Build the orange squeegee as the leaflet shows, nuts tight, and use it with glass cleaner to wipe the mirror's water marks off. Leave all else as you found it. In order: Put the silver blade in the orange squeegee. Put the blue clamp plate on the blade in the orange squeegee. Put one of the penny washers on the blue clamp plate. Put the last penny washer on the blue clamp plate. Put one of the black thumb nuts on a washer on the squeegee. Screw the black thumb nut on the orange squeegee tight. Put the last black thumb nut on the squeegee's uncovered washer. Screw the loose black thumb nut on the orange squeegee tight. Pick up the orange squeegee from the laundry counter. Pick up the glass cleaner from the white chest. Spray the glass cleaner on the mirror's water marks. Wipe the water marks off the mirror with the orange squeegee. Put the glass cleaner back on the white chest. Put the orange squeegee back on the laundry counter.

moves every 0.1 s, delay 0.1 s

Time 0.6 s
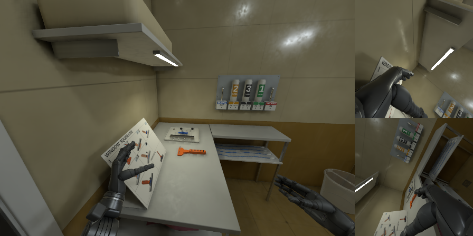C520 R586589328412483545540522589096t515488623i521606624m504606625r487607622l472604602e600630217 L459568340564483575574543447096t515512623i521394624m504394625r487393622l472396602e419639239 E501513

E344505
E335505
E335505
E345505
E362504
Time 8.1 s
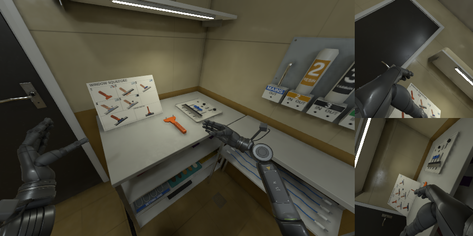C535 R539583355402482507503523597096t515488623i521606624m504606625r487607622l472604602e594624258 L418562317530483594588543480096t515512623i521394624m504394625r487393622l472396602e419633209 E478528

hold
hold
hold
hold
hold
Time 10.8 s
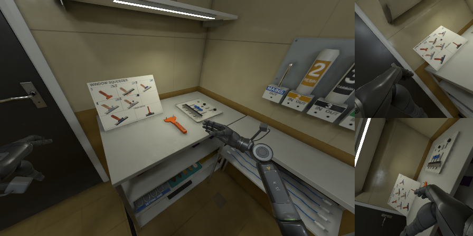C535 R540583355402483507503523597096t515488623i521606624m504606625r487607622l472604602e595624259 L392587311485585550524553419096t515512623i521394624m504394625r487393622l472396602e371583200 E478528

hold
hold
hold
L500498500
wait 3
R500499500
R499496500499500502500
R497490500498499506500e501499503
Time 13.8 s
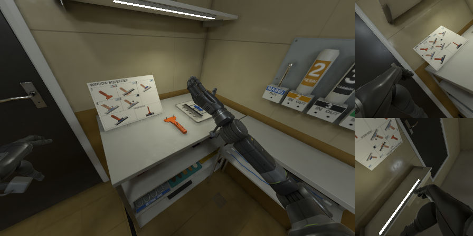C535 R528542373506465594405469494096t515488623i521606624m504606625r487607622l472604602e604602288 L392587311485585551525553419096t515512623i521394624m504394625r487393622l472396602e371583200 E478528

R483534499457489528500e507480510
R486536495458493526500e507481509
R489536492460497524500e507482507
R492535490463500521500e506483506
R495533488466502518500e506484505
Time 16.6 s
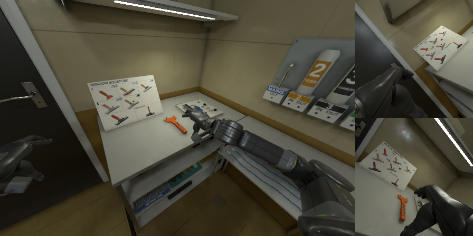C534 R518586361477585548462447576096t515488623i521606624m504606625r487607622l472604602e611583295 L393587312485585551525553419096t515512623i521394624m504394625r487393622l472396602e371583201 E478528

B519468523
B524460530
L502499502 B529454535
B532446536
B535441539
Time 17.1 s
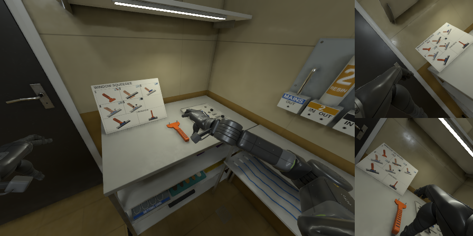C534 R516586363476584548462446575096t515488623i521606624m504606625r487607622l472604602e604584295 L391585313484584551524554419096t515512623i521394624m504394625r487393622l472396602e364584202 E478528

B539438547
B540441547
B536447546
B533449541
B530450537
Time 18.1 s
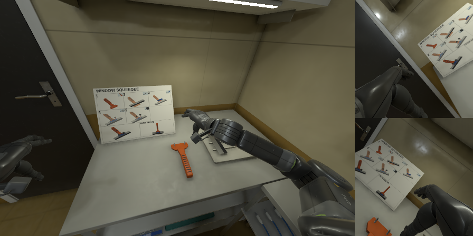C535 R517587360476585547462447576096t515488623i521606624m504606625r487607622l472604602e609583293 L392587311485585550525553419096t515512623i521394624m504394625r487393622l472396602e369582198 E478528

hold
hold
hold
hold
hold
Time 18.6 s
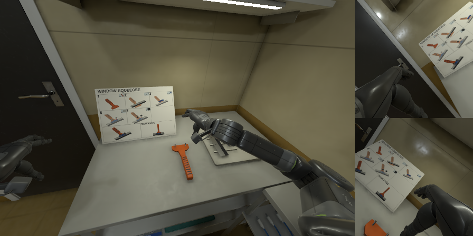C535 R518586361477585548462447576096t515488623i521606624m504606625r487607622l472604602e611583295 L393586311485585551525553419096t515512623i521394624m504394625r487393622l472396602e371583200 E478528

hold
hold
hold
E499501
E485508
E460520
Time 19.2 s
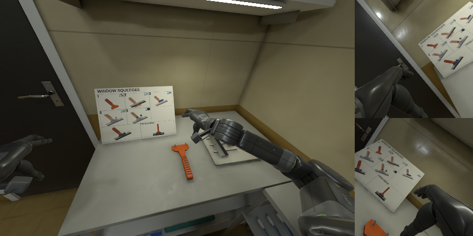C535 R516586361476585547461447575096t515488623i521606624m504606625r487607622l472604602e610583296 L392586310484585550525553419096t515512623i521394624m504394625r487393622l472396602e371583199 E477528

E438531
E434533
E452524
hold
hold
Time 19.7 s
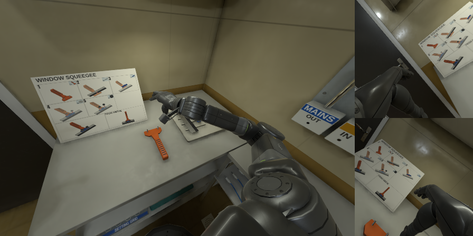C542 R480584362464585539442447562096t515488623i521606624m504606625r487607622l472604602e587580325 L373584280471585544546553429096t515512623i521394624m504394625r487393622l472396602e383580167 E462536

hold
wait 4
Rr500499500
Ri501500500m501500500r500480501l501492504
Ri502500500m502500500r501448487l503463506
Ri502500500r502437457l507439486
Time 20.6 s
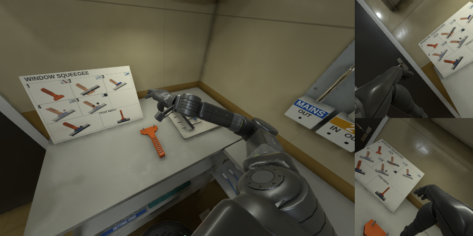C542 R478584362464585539442447562096t515488623i522605624m505606625r488583622l473592608e586580326 L372584279471585544547553429096t515512623i521394624m504394625r487393622l472396602e383580166 E461536

Rr502458447l506446460
Rr502485460l505473455
Rr501499487l501496473
Rr500500498l500500491
R502500501500501500500t500502501i501494501m500497500r500500497l500500495
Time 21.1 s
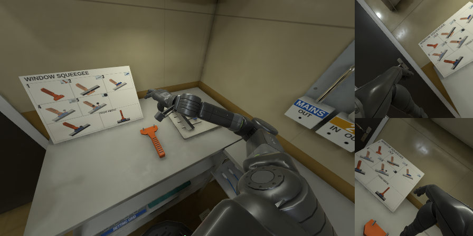C542 R478584362464585539442447562096t515488623i523606624m506606625r490540569l479539564e586580326 L372584279471585544547553429096t515512623i521394624m504394625r487393622l472396602e383580166 E461536

R509503505498507499500t500508501i501489501m500492500
R516507510497514497500t500511501i500486501m500488500
R519509513496518497500t500512501i500488500m500488500
R519510513495519497500t500512500i500496500m500488500
R516508511495519497500t500505500i500496500m500495500
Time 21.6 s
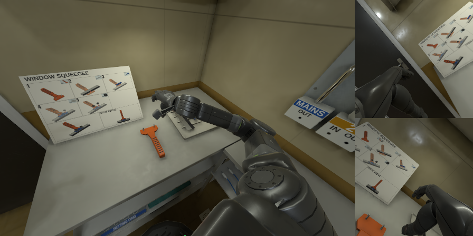C542 R485587367474588541454452574076t515500625i524589626m506593625r490540566l479539560e584582326 L372584279471585544547553429096t515512623i521394624m504394625r487393622l472396602e383580166 E461536

R511505508495518498500t500505500i500496500m500495500
R509504507495518499500t500505500i500497500
R509504506495519499500t501521499i499492500m500490499r500501498l500501498
R509504506494519498500t500501500i500499500m501499500r500501500l500501500
R508503506494519498500t499497500m501500500
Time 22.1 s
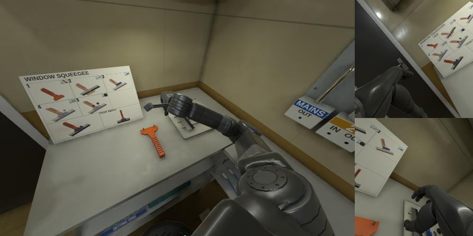C542 R492591371491593537483462591050t516517624i523582626m506582625r490540565l478539559e573588329 L372584279471585544547553429096t515512623i521394624m504394625r487393622l472396602e383580166 E461536

R508503507494520499500t499491500r500500501
R509504507494520499500m500501500
R510504507495519499500i500501500e480500506
R509503507495519499500e488485510
R507503506495518501500e501460517
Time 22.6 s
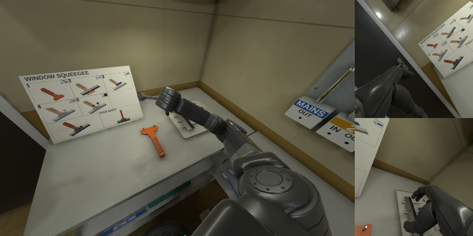C542 R496593374503596529512471595062t515508624i524585626m507585625r490541566l478540560e563589331 L372584279471585544547553429096t515512623i521394624m504394625r487393622l472396602e384580166 E461536

R508501506496516502500e508446518
R511503506495517502500e507449514
R511503506495518503500e501456510
R510504506495519503500e498463507
R510504507495519503500e495470505
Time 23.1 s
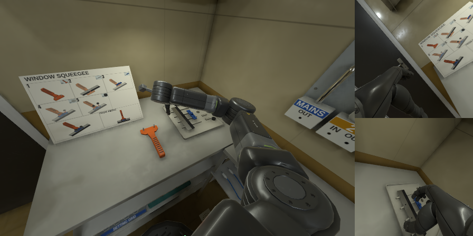C542 R501596378507598517546481587062t515508624i524585626m507585625r490541566l478540560e564563339 L372584279471585544547553429096t515512623i521394624m504394625r487393622l472396602e384580166 E461536

R510503507495520504500e494475504
R510503506495519504500e493479503
R510503506495519503500e493483502
R510502506495519503500e492485502
R512505507495517503500e496489501
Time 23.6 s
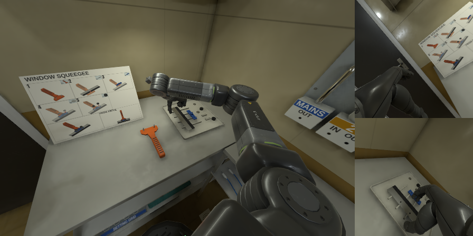C542 R506598381505600506574492567062t515508624i524585626m507585625r490541566l478540560e561553341 L372584279471585544547553429096t515512623i521394624m504394625r487393622l472396602e384580166 E461536

R516507510497515503500e501492500
R520508513498514503500e504492499
R523510514498514503500e507492498
R518507511498511503500e506493498
R509503505e503497499
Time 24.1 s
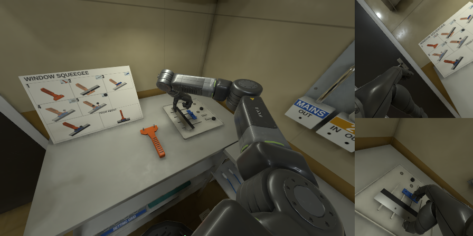C542 R514603387501600501588499547062t515508624i524585626m507585625r490541566l478540560e562549340 L372583279471585544547553429096t515512623i521394624m504394625r487393622l472396602e384580165 E461536

Re500498500
R500499499
hold
hold
R501505500
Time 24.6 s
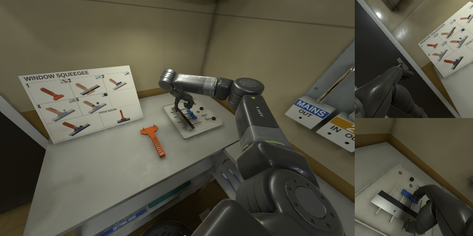C542 R516603387500600500589500545062t515508624i524585626m507585625r490541566l478540560e563548340 L372583278471585544547553429096t515512623i521394624m504394625r487393622l472396602e384580165 E461536

R503515501
R504523501
R504525502500499501500
R503523501
R502518500
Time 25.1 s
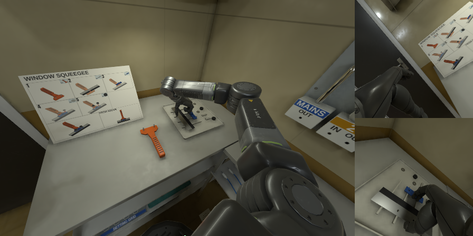C542 R517614388500600500589500546062t515508624i524585626m507585625r490541566l478540560e563552340 L372583278471585544547553429096t515512623i521394624m504394625r487393622l472396602e384580165 E461536

R501514499501500500500
R500510500
R501508499
R501506499
R501504499
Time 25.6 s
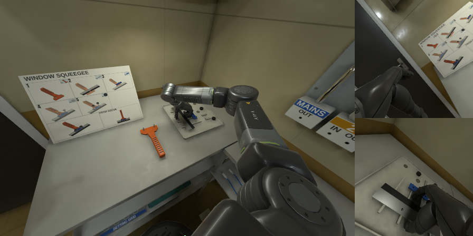C542 R517619388500600501589500546062t515508624i524585626m507585625r490541566l478540560e563555340 L372583279471585544547553429096t515512623i521394624m504394625r487393622l472396602e384580166 E461536

hold
hold
R500502500
R500500500
R499499500m500500501
R499497500
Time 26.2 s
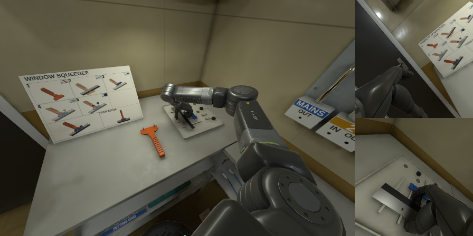C542 R517619389500600501589500546062t515508624i524585626m506585625r490541566l478540560e563555340 L372584279471585544547553429096t515512623i521394624m504394625r487393622l472396602e384580166 E461536

hold
hold
Rt500503500i500498500m500497500
Rt500505500i500495500m500495500
Rt500505500m500494500
Rt500505500i500495500m500494500
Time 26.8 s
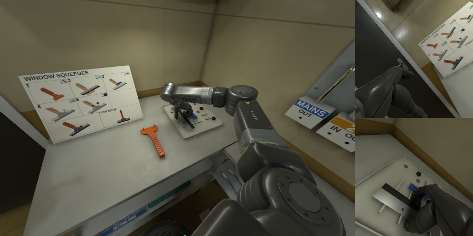C542 R517619389500600500589500546058t515510624i524583626m506583626r490541566l478540560e562555340 L372583278471585544547553429096t515512623i521394624m504394625r487393622l472396602e384580165 E461536

Rt500504500i500495500m500494500
Rt500504500i500495500m500494500
Rt500504500i500495500m500494500
Rt500499500i500495500m500499499
Ri500498500
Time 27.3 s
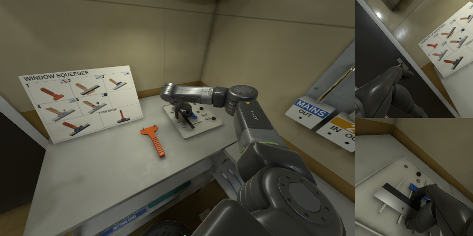C542 R517619389500600500589500546046t515515624i524576626m506575626r490541566l478540560e562555340 L372583278471585544547553429096t515512623i521394624m504394625r487393622l472396602e384580165 E461536

Rt500505500m500497499r500500499
Rt501510499i500498499m500495499r500500497l500500497
R500497499l501500497
R500495499i500497499m500495499r500500497
R500493499t500508499r500500497l501501498
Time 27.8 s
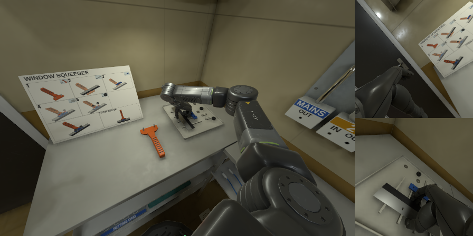C542 R517618389500600500589500546044t515515624i524575625m506574625r490541564l478540557e562555340 L372583278471585544547553429096t515512623i521394624m504394625r487393622l472396602e384580165 E461536

R501493499l500500498
Rr500500497l500500498
Rr500500497l500500498
hold
R500498500
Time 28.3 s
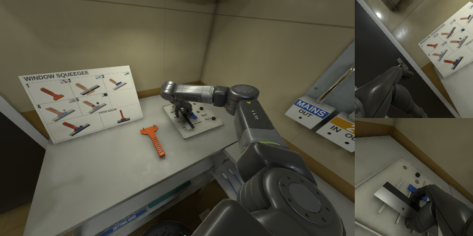C542 R517617389500600500589500546044t515515624i524575625m507574625r490540559l479540554e563554340 L372583278471585544547553429096t515512623i521394624m504394625r487393622l472396602e384580165 E461536

R500497499r499501499l500501498
R499489499e499493500
R497482497500498500500e500490500
R489482493499491500500m500494499r500501499
R481488490499485499500
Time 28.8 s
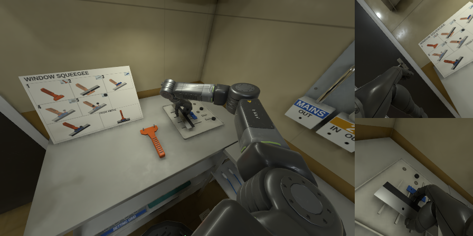C542 R515612388500600500588500548044t515515624i524575625m507574625r490541558l478541552e563551340 L372584279471585544547553429096t515512623i521394624m504394625r487393622l472396602e384580165 E461536

R477492489499482499500
R477494488499482500500
R480496489499482500500
R483497491499481500500
R484498492499481500500
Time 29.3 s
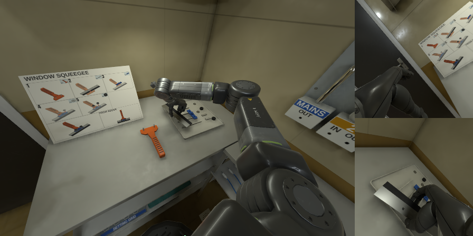C542 R505609383501600499570500571044t515515624i524574625m507574626r490542557l478541552e561550340 L372584279471585544547553429096t515512623i521394624m504394625r487393622l472396602e384580166 E461536

R484498491500481499500e500496500
R482499490500480499500e499495500
R482499491499480500500
R483499491499480500500
R483499491499480499500
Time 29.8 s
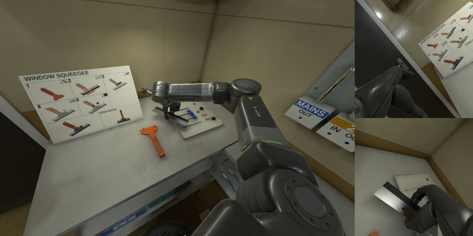C542 R495609379503600498538501592044t515515624i524574625m507574626r490542557l478541552e562549340 L372583279471585544547553429096t515512623i521394624m504394625r487393622l472396602e384580166 E461536

R483499491500480499500
R484499491500481500500
R485499491500481500500
R485498492500480499500
R485499492500480499500e499497500
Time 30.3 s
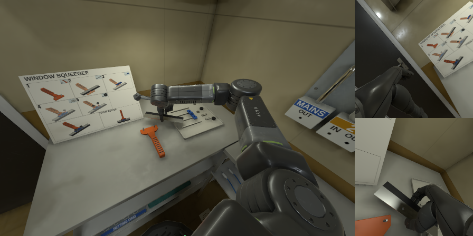C542 R488609375505600499507501600044t515515624i524574625m507574626r490542557l478541552e562549340 L372584279471585544547553429096t515512623i521394624m504394625r487393622l472396602e384580166 E461536

R486499492500480499500e500497500
R486500492500480499500e500499500
R486500492499481500500e502500499
R484501491499484500500e497500500
R481503489500486500500e490500502
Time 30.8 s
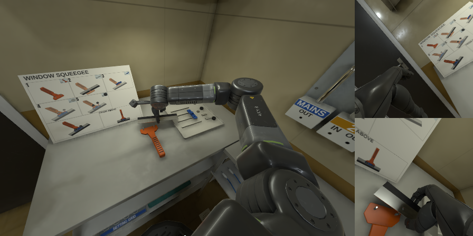C542 R480609371507600501471501596044t515515624i524574625m507574626r490542557l478541552e562548340 L372583279471585544547553429096t515512623i521394624m504394625r487393622l472396602e384580165 E461536

R477507487500487499500
R476506488500488500500
R484503492501493500500
hold
hold
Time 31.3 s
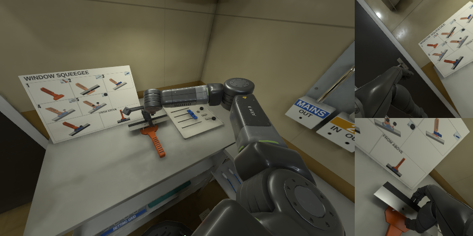C542 R469612366508600503451502587044t515515624i524574625m507574626r490542557l478541552e556549341 L373583279471585544547553429096t515512623i521394624m504394625r487393622l472396602e384580165 E461536

hold
hold
hold
R499501497
R498502495
R498503494
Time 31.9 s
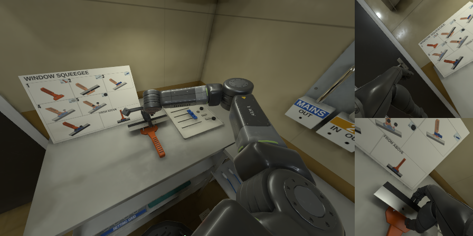C542 R469613365508600503452501587044t515515624i524574625m507574626r490542557l478541552e555550342 L372583278471585544547553429096t515512623i521394624m504394625r487393622l472396602e384580165 E461536

R498503495501500500500
R499504496
R500503498
R501503499
R501503499
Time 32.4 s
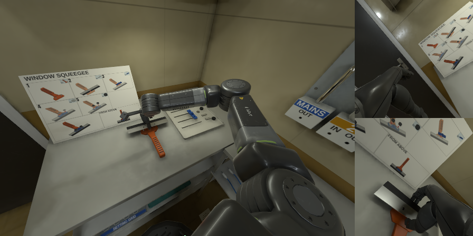C542 R468615363508600504452501587044t515515624i524574625m507574626r490542557l478541552e554550342 L372583278471585544547553429096t515512623i521394624m504394625r487393622l472396602e384580166 E461536

hold
R500500500t500505499i500496500m500497499
Rt500504500
Ri499496500
R501498500t501505500i499496500m500498500
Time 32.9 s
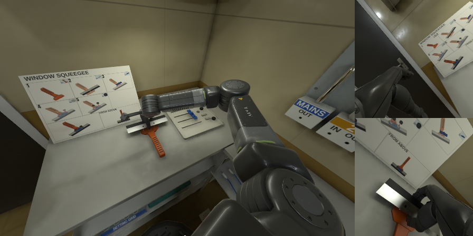C542 R468616363508600504452501587033t515522624i524572625m507567624r490542557l478541552e554551342 L372583279471585544547553429096t515512623i521394624m504394625r487393622l472396602e384580166 E461536

R501495500t501506499
R501492500i500495499m500498500
R500490499t501507499
R501491499
R501494499i500497500
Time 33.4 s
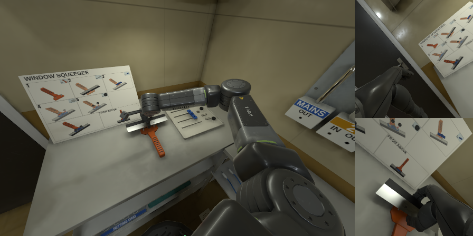C542 R468613363508600504452501587031t515522624i524570625m507566624r490542557l478541552e554550342 L372583278471585544547553429096t515512623i521394624m504394625r487393622l472396602e384580165 E461536

hold
Ri500497500m500498500
Rt500502500m500497500
Rt500502500i500497500
Rt500503500i500498500m500498500
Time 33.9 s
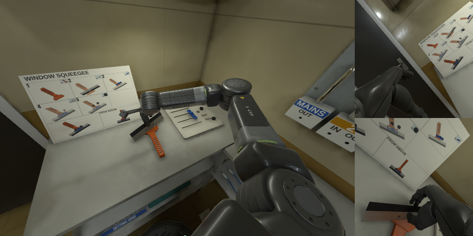C542 R468612363508600504452501587020t516529623i524565624m507563624r490542557l478541552e555550342 L372583278471585544547553429096t515512623i521394624m504394625r487393622l472396602e384580166 E461536

Ri500498500m500498500
Rt499501501i500498501m500497501r500498509l501498508
Rt499501501i500498501
R501499500500499500500t499502501i500497501m500497501
R502499499500496500500t500504500i500495500m500495500
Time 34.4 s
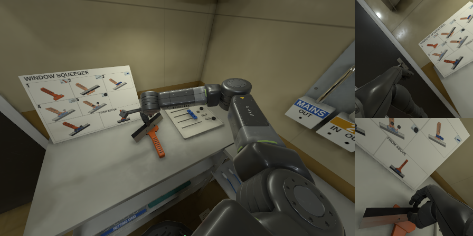C542 R468612363508600504452501587015t515531624i524562625m507560625r490540564l479539558e555550342 L372583278471585544547553429096t515512623i521394624m504394625r487393622l472396602e384580166 E461536

R504499498499492501500t500502500i500494500m500499500
R504498497499490502500t500499500i500494500
R505498498499490502500i500494500
R504499498499490501500t500501500i500496500m500499500
R504499497498490501500t500507499i499498499m499496499r500500499l500500499e510497498
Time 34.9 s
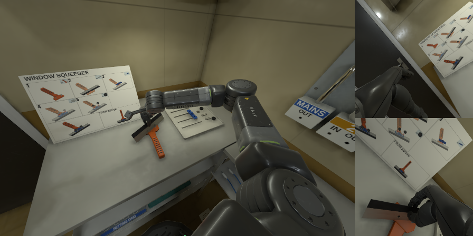C542 R469612363506600503439501579010t515532624i524554626m507559625r490540566l479539560e561550341 L372583278471585544547553429096t515512623i521394624m504394625r487393622l472396602e384580166 E461536

R504498497498490501500t500502500i500498500m500498500r500501500l500499500
R504498498499493501500t500505500i500498500m500495500l500499500
R502498499500497501500t500502499i500498499m500499499l501500500
Rt501509498i499494498m499496498r500500498l500501498
Rt501514495i498493497m499494497r500500497l501500497
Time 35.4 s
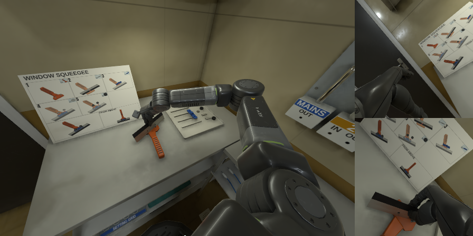C542 R470611362504600502430501571002t515536624i524551626m507555626r490541566l479538560e564549340 L373583278471585544547553429096t515512623i521394624m504394625r487393622l472396602e384580166 E461536

Rl501500497
R501497499500499501500t502518493i497491496m500492496r500500497l501500497
R502494499499498502500t502518493m500492496r500500497
R502492499499497502500t502519493i498490496m500492496l500500498
R502491499498496503500i498489496r500500497l500500498
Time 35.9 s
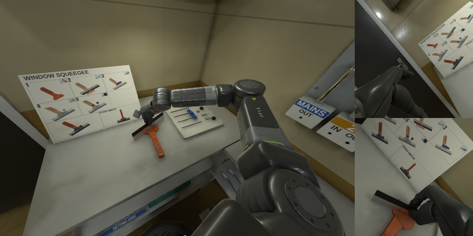C542 R470611362503600502429501571000t515539624i523550625m506553624r490541562l479539555e565549340 L373583278471585544547553429096t515512623i521394624m504394625r487393622l472396602e384580166 E461536

R502489499l500500498
R502487500
R500485499t502520492i496491496r500501497l500501498
R500485499
R501488499
